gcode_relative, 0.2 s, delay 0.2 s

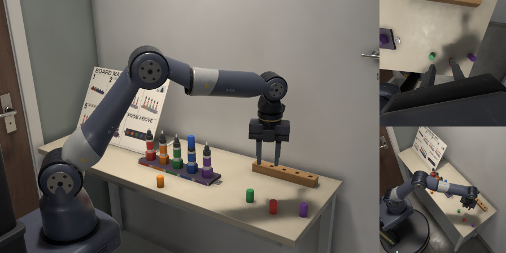R 475 -397 138, 0 1 -100, 39 -92 -1, 38. Base. Camera -559 -887 693, 75 55 -37, 59 -81 -3

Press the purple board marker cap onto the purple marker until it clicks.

G91 G1 X-3.6 Y-42.6 Z-15.7
